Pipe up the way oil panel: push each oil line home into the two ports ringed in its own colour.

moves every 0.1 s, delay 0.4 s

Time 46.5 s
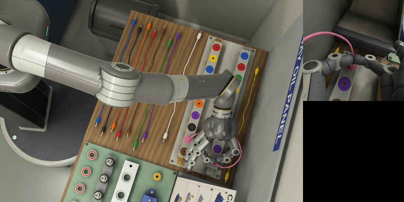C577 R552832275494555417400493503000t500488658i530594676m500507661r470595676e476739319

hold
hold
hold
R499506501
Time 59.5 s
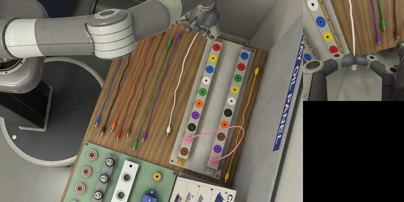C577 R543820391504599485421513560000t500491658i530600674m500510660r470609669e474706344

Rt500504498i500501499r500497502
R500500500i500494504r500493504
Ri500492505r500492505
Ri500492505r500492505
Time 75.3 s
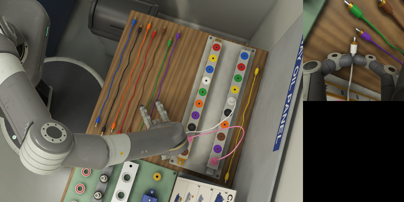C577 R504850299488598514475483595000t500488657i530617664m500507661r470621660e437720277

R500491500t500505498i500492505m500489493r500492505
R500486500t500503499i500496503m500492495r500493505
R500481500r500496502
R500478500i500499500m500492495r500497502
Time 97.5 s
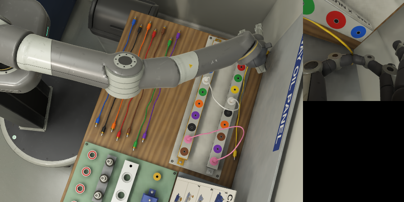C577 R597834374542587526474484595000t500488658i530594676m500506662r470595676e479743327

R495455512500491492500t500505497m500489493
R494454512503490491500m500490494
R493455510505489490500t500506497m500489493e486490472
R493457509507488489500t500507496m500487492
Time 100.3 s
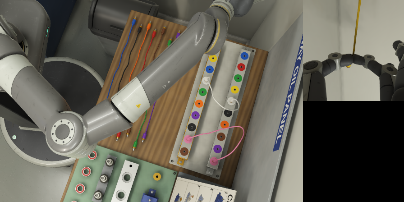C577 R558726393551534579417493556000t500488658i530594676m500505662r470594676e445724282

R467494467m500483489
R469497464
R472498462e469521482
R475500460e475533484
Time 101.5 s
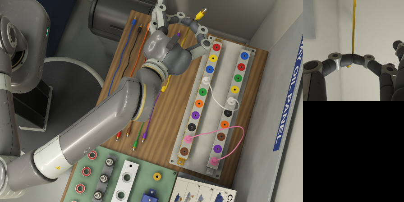C577 R520720346551534579417494556000t500488658i530594676m500505662r470595676e402741260

R488508451e491520500
R488510453e490514500
R488513457499499501500e497519501
R491516461498499502500e502521502
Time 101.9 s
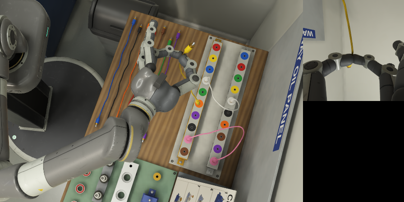C577 R514723327551534579417494556000t500488658i530594676m500505662r470595676e395751259

R493520466498499502500e505522503
R493520472498499502500e507521504
R494521476498499502500e507521505
R496523479498499502500e506517504
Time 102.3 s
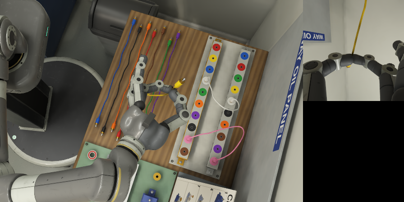C577 R508728306550535579417493555000t500488658i530594676m500505662r470595676e392759259

R497527483497499502500e502513503
R497529489496498503500e499506501
R500530498495498504500t500508495m500485490e496502500
R503531507494498504500t500509495m500484489
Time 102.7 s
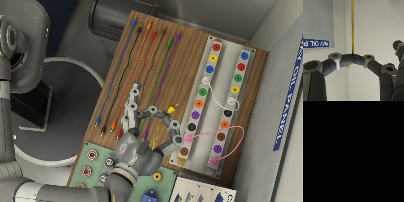C577 R505736295548538579416493554000t500488658i530594676m500505662r470595676e394769261

R505528516494497504500t500508495m500485490
R506525522494497504500t500506497m500489493r500499500
R507523525494498504500t500505497i500499500m500491494e507504502
R507523525494498504500e510506503
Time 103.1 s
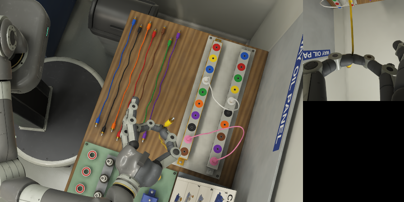C577 R504751293543546577415493552000t500488658i530594676m500505662r470595676e393771262

R508523529493497504500i500501500e512502502
R509523534492497505500i500501500r500501500e514497501
R510521538492497506500e518493501
R511519542491496506500t500506497m500489493e524491502
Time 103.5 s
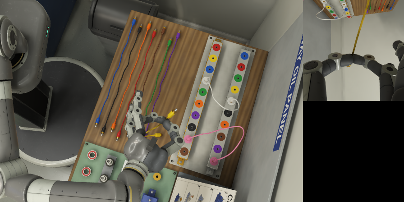C577 R507762303537555574413492549000t500488658i530593676m500505662r470593676e396773263

R512518543491496506500t500505497m500490493e528489503
R512520543491496506500m500491494e531488505
R512521541490496506500t500506497m500489493e532485506
R512523541490496506500t500507496m500488492e535485509
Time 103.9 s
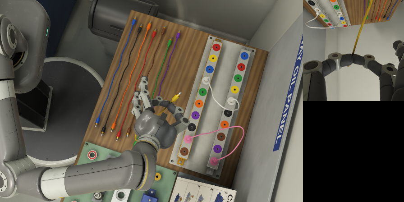C577 R511771317529565570412490546000t500488658i530594676m500505662r470595676e405771263

R512525540489496506500m500486491e538485512
R512528538489496506500t500508495m500485490e537487514
R511530537490496507500t500509495m500484489e539489518
R511531535490496507500t500510494m500483488e538489520
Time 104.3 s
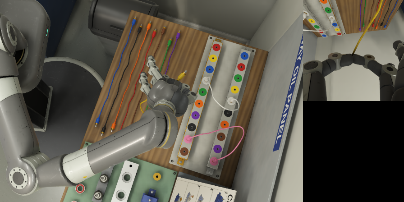C577 R517781336518578560410488542000t500488658i530594676m500505662r470595676e420764266

R510534532490496506500e538491523
R510535530490496506500e536494525
R509537528490496506500e535499528
R508539526490496505500e532503529
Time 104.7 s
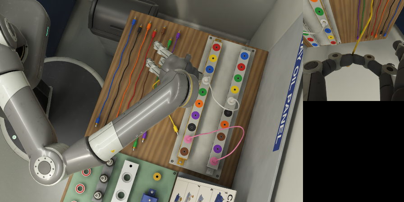C577 R522796355503589546409484537000t500488658i530594676m500505662r470595676e438759274

R507540524491496505500e529507530
R507540522492497504500e526509530
R506538519493497504500e521508527
R505534514495498503500e515510522
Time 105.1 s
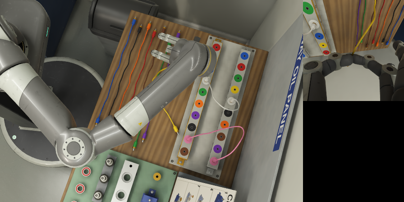C577 R526813367491594532408480534000t500488658i530594676m500505662r470595676e453758286

R502520508497499501500e507508512
R500506502
Rt500508495m500485490
Rt500506497i500499500m500489493r500499500
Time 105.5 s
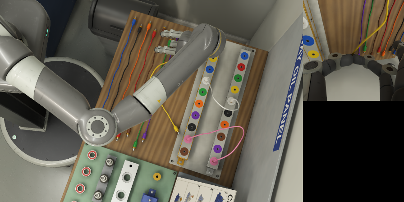C577 R529830375483596521408477532000t500488658i530594676m500505662r470595676e464762298

Rt500505497m500491494
R500501501
R501513504499500501500i500501500r500501500
R503525507497499502500
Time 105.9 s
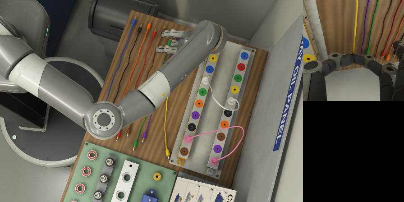C577 R529832376483597520408478532000t500488658i530594676m500505662r470595676e464763299

R504527509497498502500e508513517
R503523508497499502500m500490493e507512516
R501518506498499501500m500491494e505509512
R501515504498499500500
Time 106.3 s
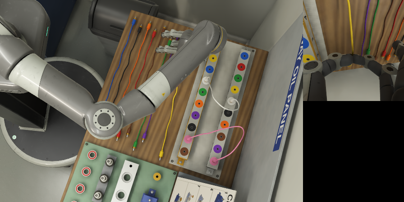C577 R529836377482597519408477532000t500488658i530594676m500506662r470594676e466764303

R501512502
R500508501
R500504500
hold
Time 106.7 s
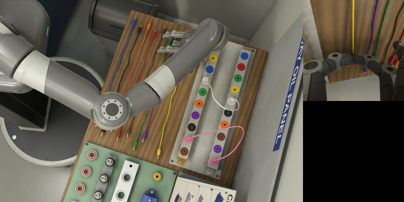C577 R531847380479597514408476531000t500488658i530594676m500506662r470595676e469769308

hold
hold
hold
hold
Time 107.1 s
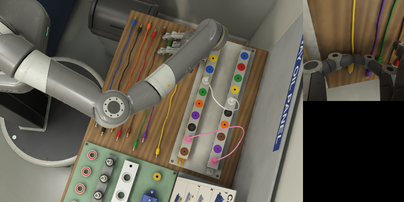C577 R531849380479597514408476531000t500488658i530594676m500506662r470595676e469770309

hold
hold
hold
hold
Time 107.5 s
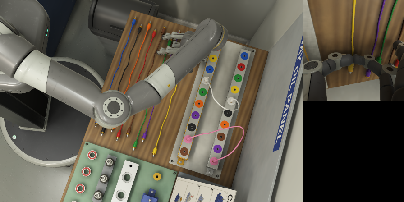C577 R531849380479597514408476531000t500488658i530594676m500506662r470595676e469770309

hold
hold
hold
hold
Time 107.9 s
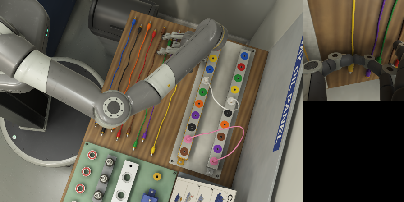C577 R531849380479597514408476531000t500488658i530594676m500506662r470595676e469770309

hold
hold
hold
hold
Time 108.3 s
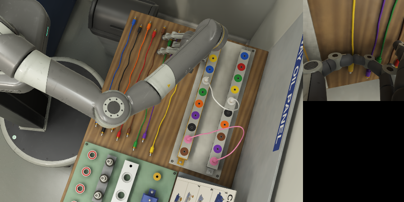C577 R531849380479597514408476531000t500488658i530594676m500506662r470595676e469770309

hold
hold
hold
hold
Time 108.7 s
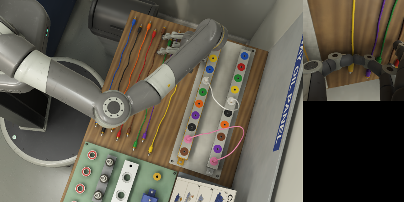C577 R531849380479597514408476531000t500488658i530594676m500506662r470595676e469770309

hold
hold
hold
hold
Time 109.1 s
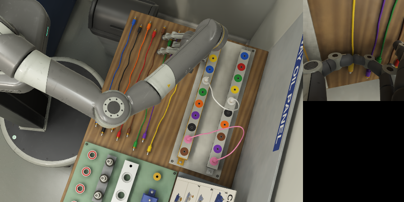C577 R531849380479597514408476531000t500488658i530594676m500506662r470595676e469770309

hold
hold
hold
hold
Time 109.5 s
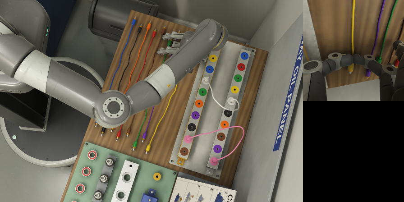C577 R531849380479597514408476531000t500488658i530594676m500506662r470595676e469770309

hold
hold
hold
hold
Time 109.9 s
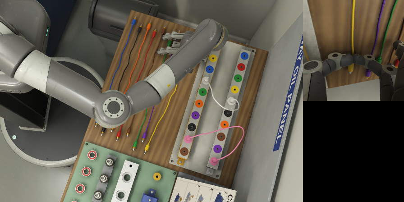C577 R531849380479597514408476531000t500488658i530594676m500506662r470595676e469770309

hold
hold
hold
hold
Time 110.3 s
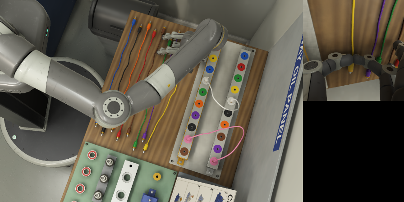C577 R531849380479597514408476531000t500488658i530594676m500506662r470595676e469770309

hold
hold
hold
hold
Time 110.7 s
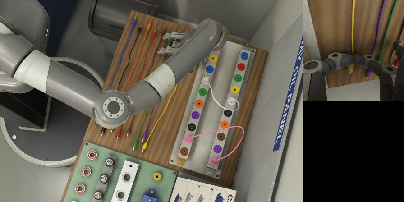C577 R531849380479597514408476531000t500488658i530594676m500506662r470595676e469770309

hold
hold
hold
hold
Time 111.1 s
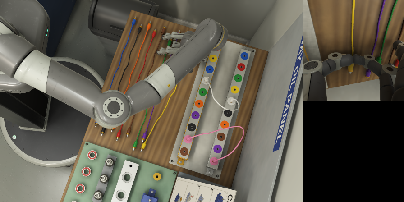C577 R531849380479597514408476531000t500488658i530594676m500506662r470595676e469770309

hold
hold
hold
hold
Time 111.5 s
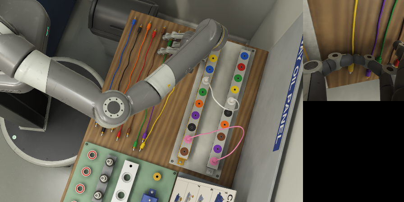C577 R531849380479597514408476531000t500488658i530594676m500506662r470595676e469770309

hold
hold
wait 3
R500499501
R500490501
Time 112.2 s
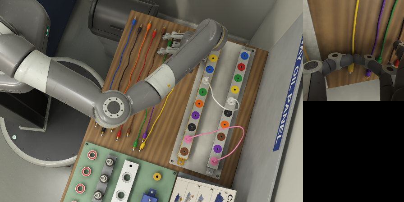C577 R531849380479597514408476531000t500488658i530594676m500506662r470595676e469770309

R500478499e501490497
R502467494498498500500
R504461489496496499500
R507459483493494499500m500490493e505467500
R509460476490492498500t500506497m500488493e505465502
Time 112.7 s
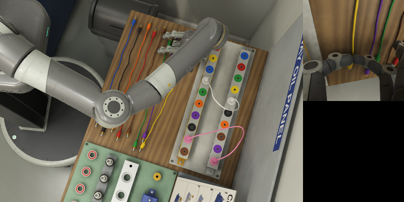C577 R531842380479597513408476531000t500488658i530594676m500506662r470595676e469767308

R510461474489490498500t500507496m500487491
R509460474489490499500t500508495m500486490e504466506
R510460474489491498500t500509495m500484489e502469505
R510461473488491498500t500510494m500483488e501467506
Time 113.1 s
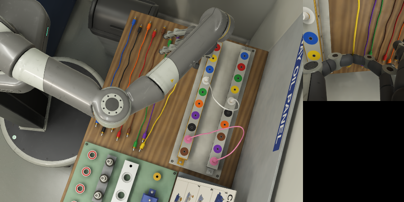C577 R534824370482598500404482523000t500488658i530594676m500506662r470595676e471753307

R510461472488490498500t500508495m500485490e500468506
R510462473488490498500t500509495m500484489e499473505
R512464473487489498500m500483488
R513468475487489498500
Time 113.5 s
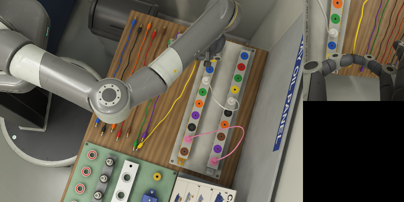C577 R538809360486597483402488513000t500488658i530594676m500506662r470595676e471738309

R515473477487489497500e500486506
R516478479486489497500e501493506
R517486482486489497500
R519493485487489497500
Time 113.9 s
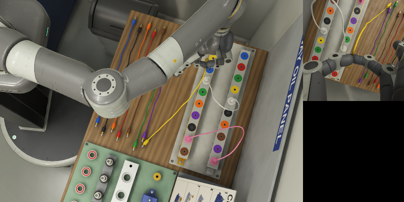C577 R544791346494592461400492496000t500488658i530594676m500506662r470595676e470726311

R520501488487489497500e504503507
R521508491487488497500e506508508
R523517496486488497500e508520509
R524526499487489497500e510530510
